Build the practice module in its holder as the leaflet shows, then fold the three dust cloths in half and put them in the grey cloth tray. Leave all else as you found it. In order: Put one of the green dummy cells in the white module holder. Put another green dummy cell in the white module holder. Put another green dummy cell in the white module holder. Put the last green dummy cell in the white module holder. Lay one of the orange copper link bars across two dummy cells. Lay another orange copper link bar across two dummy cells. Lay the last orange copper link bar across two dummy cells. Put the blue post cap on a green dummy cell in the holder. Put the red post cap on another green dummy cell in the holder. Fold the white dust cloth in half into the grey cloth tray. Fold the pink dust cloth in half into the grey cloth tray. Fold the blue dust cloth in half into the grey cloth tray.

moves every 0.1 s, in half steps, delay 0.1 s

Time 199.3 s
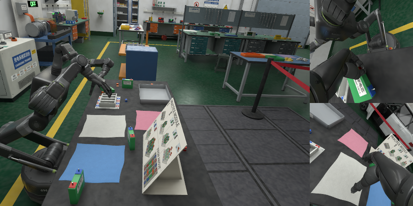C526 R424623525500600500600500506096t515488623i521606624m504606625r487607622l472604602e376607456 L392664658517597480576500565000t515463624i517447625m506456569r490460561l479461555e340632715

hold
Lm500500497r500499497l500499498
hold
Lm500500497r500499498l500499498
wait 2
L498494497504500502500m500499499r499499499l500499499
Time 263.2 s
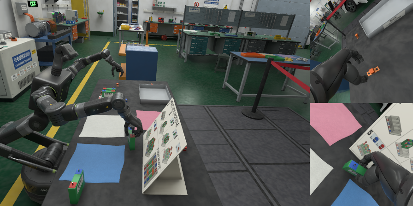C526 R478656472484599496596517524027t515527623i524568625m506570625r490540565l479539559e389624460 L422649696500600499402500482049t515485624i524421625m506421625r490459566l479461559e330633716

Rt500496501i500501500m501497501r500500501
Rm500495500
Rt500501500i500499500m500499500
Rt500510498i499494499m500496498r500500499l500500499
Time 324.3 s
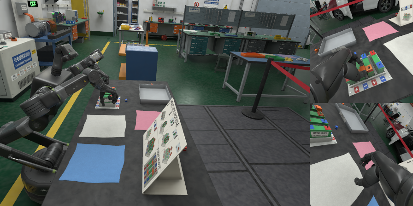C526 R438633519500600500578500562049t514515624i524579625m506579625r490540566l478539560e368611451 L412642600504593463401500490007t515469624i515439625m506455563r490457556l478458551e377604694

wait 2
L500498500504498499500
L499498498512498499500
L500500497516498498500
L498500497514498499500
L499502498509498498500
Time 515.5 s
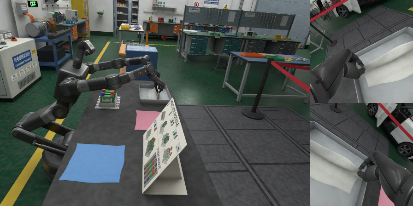C526 R519653622496600507599503511000t514541623i516554625m507545563r490543556l478542551e436615563 L513653675499597477401496490000t515459623i517445624m506455563r490457556l478458551e419625717

R516518501500500503500 L516520501501500502500
R514520499 L516520501500500503500
R514520502500500503500 L516520501500500503500
R513522500 L513522500500500503500
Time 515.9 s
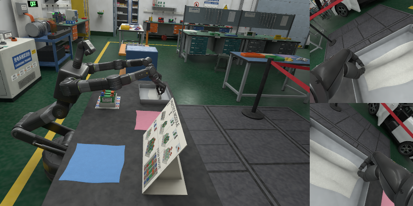C526 R522657622495600507599505511000t514541623i516554625m507545563r490543556l478542551e437617567 L516657675497597477401495490000t515459623i517445624m506455563r490457556l478458551e421627714

R512520503500500503500 L513522500
R513522500 L511522501500500503500
R511522501500500503500 L511522501500500503500
R510522500500500503500 L511520501501500504500
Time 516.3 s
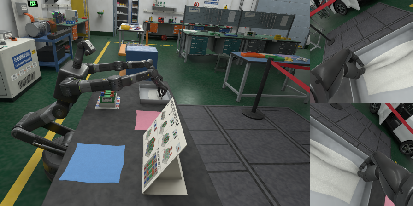C526 R525662623493600506599507511000t514541623i516554625m507545563r490543556l478542551e438621573 L519662676495597477401493490000t515458623i517445624m506455563r490457556l478458551e423629710

R508520501 L510520500
R509518498 L510518500
R506514498 L507514500
R503512500 L504510499
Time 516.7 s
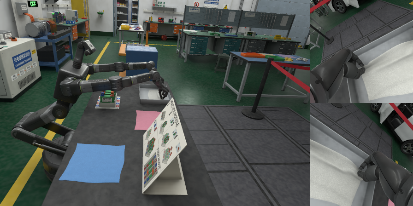C526 R528666623491599506599508511000t514541623i516554625m507545563r490543556l478542551e438623578 L522666676494597477401491490000t515458623i517445624m506455563r490457556l478458551e425630705

R500508500 L502506499
R500504500 L500504500
hold
hold
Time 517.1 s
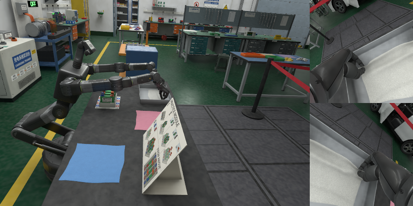C526 R529668623491599506599508511000t514541623i516554625m507545563r490543556l478542551e438625581 L523668676494597477401491490000t515458623i517445624m506455563r490457556l478458551e425631703

R493498498
L496498498
hold
hold
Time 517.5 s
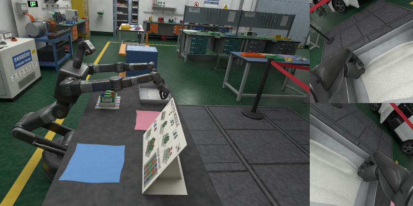C526 R529668623491599506599508511000t514541623i516554625m507545563r490543556l478542551e438625582 L523668676494597477401491490000t515458623i517445624m506455563r490457556l478458551e425631703

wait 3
R492498496 L494496499
hold
R492496496
L494498499
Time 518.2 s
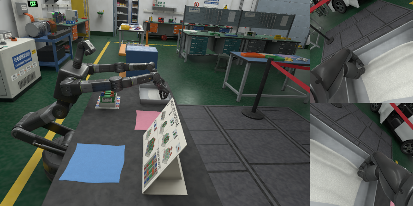C526 R528668623491599506599508511000t514541623i516554625m507545563r490543556l478542551e438625580 L523668676494597477401491490000t515458623i517445624m506455563r490457556l478458551e425631704

hold
hold
hold
R496498498t502513495i502487495m500500501r500500501l500500501 L497496500499502498500t502489496i502511495
Rt501505498i501494498m500498503r500499502l500500503 Lt502490497i502511496
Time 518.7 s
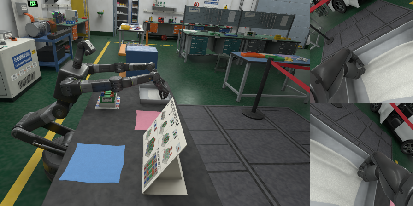C526 R528668623491599506599508511000t514541623i516554625m507545563r490543556l478542551e438625580 L522668676494597477401491490000t515458623i517445624m506455563r490457556l478458551e425631704

R497498500t501496500i500503500m500499507r500499505l501498507 L500496500t501494498i501507497m500500502r500501502l500501501
R497498500t500494501i499505501r500498505l501498504 L500498500499500498500t500503500i499500500m500501507r500502506l500501503
Rt501489501i499510501m500500504 Lt500511501i498493501m500500507l501503506
R498498497t500494501i499505501m500500502r500500502l500500502 L497498500499500498500t500509501i498494501m500501508l501502507
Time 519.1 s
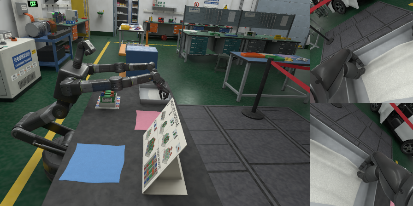C526 R529668623491599506599508511000t515537624i516558625m507543569r490541561l479540556e438625582 L523668676495597476401492491000t515460623i516444624m506456567r490459560l478460553e425631703

Rt500492500i499507500m499500502r500500502l500500502 L499496498499500498500t500512502i499490501r500500502
R498498497502502499500m499500502r500500502 Lt500507501i499494500m500501504r500500502
Rm500500502r500500502l500500502 L497498500499500498500t500504500i500496500
Rt500499500m500500502r500500502 L497496500i500499500r500500502
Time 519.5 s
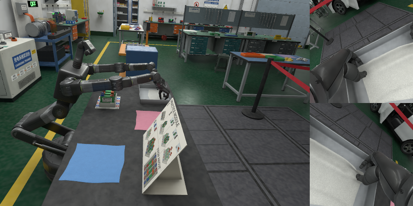C526 R529668623492599507599508510011t515528624i515565625m506543572r490541564l478540558e438625583 L524668676495597476401493491012t515472625i515434625m507457574r490459563l478461559e425631703

R493492498499500498500t500499500i500501500m500500502 L497492500499500498500r500500502
R494486499i500501500r500499501l501499501 L497486500t500501500i500499500
R496476498500500497500i500501500r500499501 L496476498500500497500r500500501
R493470498502500496500t500498500i500502500 L494468499501500494500t500503500i500497500
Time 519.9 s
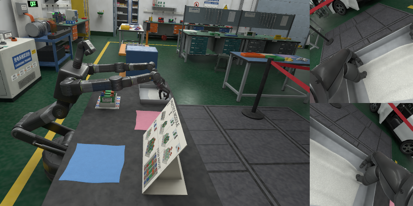C526 R530666623492600506599507510013t515527624i515567625m506543574r490541565l479539560e438625583 L524666676496597475401493491013t515473624i515434625m507457574r490460565l478461559e425631704

R490460497501500494500i500502500 L492460499e496480505
R486454495501500494500t501497500i500503500 L489454499499498496500t500503500i499497500
R483450498e495472484 L485450497500498497500
R479450496500500497500t500497500i500502500 L480450497500500497500t500503500i500497500
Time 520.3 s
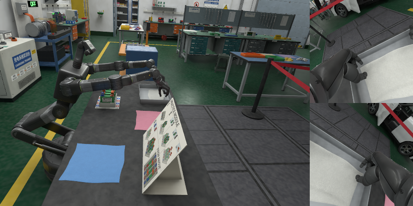C526 R529659623496600507599504510017t515524624i515569625m506543574r490540566l479539560e438621579 L523659676499597475401496490017t515476624i515430625m507457574r490460565l478461559e424628706

R475452497i500502500 L478454497i500498500
R471456495500500497500t500498500i500502500 L474456495500500497500i500498500
R465460494 L467462490
R458466492500502500500 L463464488
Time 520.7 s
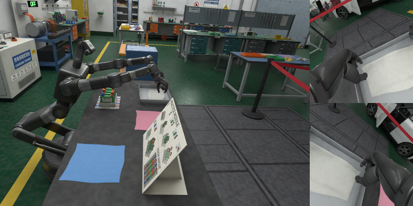C526 R525651622497600507599502510020t515522624i515572626m506543574r490540566l479539560e437615573 L519651676501597475401498490021t515478624i515428625m507457574r490460565l478461559e422624710

R454470493500502500500 L459470483500502500500
R453476491500502500500 L458474482500504500500
R453478491500502500500 L457478480
R453480491e490482465 L457478480
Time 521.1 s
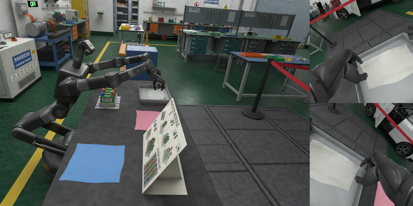C526 R517646621498600507600502509021t515522624i515572626m506543574r490540566l479539560e435611563 L512646673501597476400499491021t515478624i515428625m507457574r490460565l478461559e420623716

R457480493500502500500e490482470 L459480483500502500500
R460482493e490484475 L462482484
R465484494 L469482486
R471488495 L474486490500502500500e493490508
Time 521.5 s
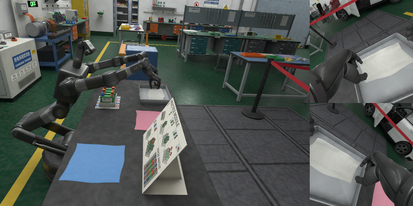C526 R509642620498600507600501508021t515522624i515572626m506543574r490540566l479539560e433608556 L505643669501597476400499492021t515478624i515428625m507457574r490460565l478461559e417622720

R479490496 L481490492
R486490498 L486492495
R492494499500502500500 L492496496
hold
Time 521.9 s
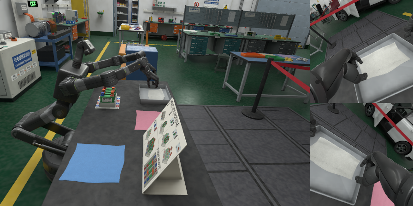C526 R506641619498600507600501508021t515522624i515572626m506543574r490540566l479539560e432606553 L502641668501597476400499493021t515478624i515428625m507457574r490460565l478461559e416620722

hold
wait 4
R500498500
hold
hold
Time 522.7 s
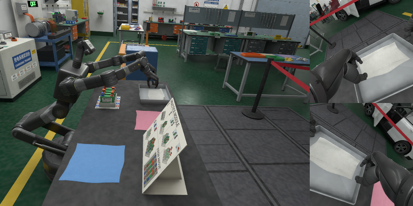C526 R506641619498600507600501507021t515522624i515572626m506543574r490540566l479539560e432606553 L502641668501597476400499493021t515478624i515428625m507457574r490460565l478461559e416620722

hold
hold
L499498498e497486500
Le493468500
Le487450500
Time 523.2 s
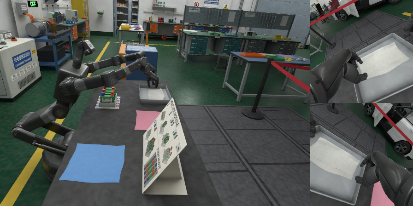C526 R506641619498600507600501507021t515522624i515572626m506543574r490540566l479539560e432606553 L502641668500597476400499493021t515478624i515428625m507457574r490460565l478461559e416619722

Le486450498
Le486452495
Le485454494
Le487452490
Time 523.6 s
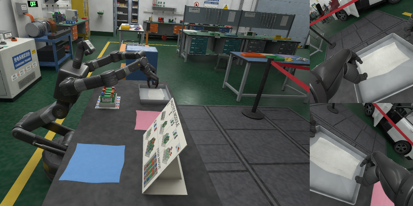C526 R506641619498600507600501507021t515522624i515572626m506543574r490540566l479539560e432606553 L502641668500597476400499493021t515478624i515428625m507457574r490460565l478461559e413610722

Re501498504 Le487454487
Le489458483
hold
R500498500
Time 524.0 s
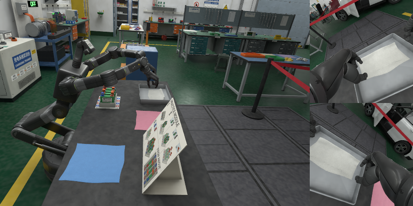C526 R506641619498600507600501507021t515522624i515572626m506543574r490540566l479539560e432605553 L502641668500597476400499493021t515478624i515428625m507457574r490460565l478461559e410601721

L498496501
hold
hold
hold
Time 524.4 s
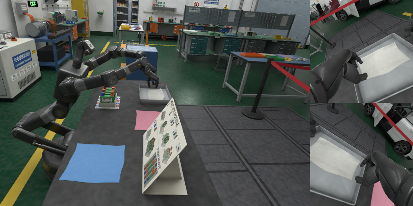C526 R506641619498600507600501507021t515522624i515572626m506543574r490540566l479539560e432606553 L502641668501597476400499493021t515478624i515428625m507457574r490460565l478461559e409600720

B500498500
B500491500
B500481499
L497496492500500500500 B500470499
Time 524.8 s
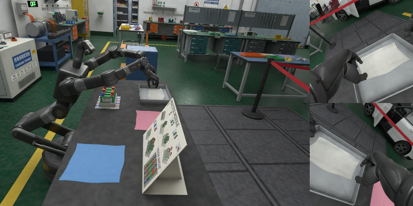C526 R506641618498600506600501507021t515522624i515572626m506543574r490540566l479539560e432606552 L502641667501597475400499493021t515478624i515428625m507457574r490460565l478461559e410600719

B499460498
B499452498
B499445497
B499439497
